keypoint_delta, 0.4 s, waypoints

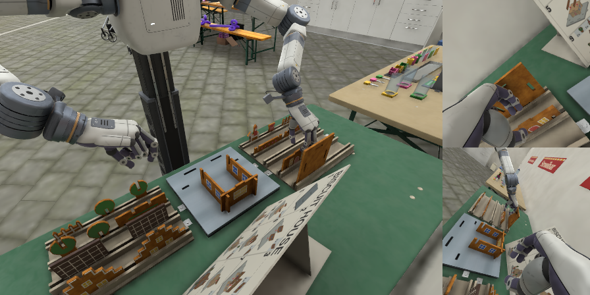R -200 344 395, 21 98 8, 91 -22 35, 31, tips 15 24 124, 23 70 126, 6 70 125, -10 40 67, -22 39 60. L 253 506 637, 0 100 0, -59 0 81, 31, tips 14 -24 124, 24 -70 125, 6 -70 125, -10 -41 66, -22 -40 59. Base. Camera 618, -2 63 78, 100 4 0

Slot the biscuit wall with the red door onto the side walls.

R500500499496502499504500503t500499500i500500500m500500500r500500500l500500500 L503514503498500503504500496t500500500i500500500m500500500r500500500l500500499 B500500500
